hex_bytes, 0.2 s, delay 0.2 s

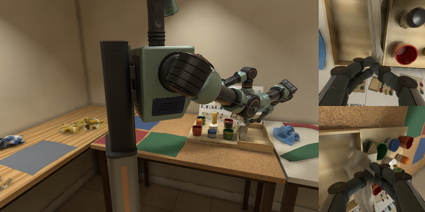R 466 362 937, -50 78 37, -77 -59 22, 0, tips 0 -7 147, 12 5 149, -12 5 147. L 526 362 1106, 4 100 4, -94 2 34, 0, tips 0 8 146, 12 -5 148, -12 -5 146. Base. Camera 510, -1 28 96, 100 2 0

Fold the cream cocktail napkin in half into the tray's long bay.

7FE86083B7707F77F1FFF8008008008008008008008008007FA86B7F57D9809800FEE800800800800800800800800800800800800
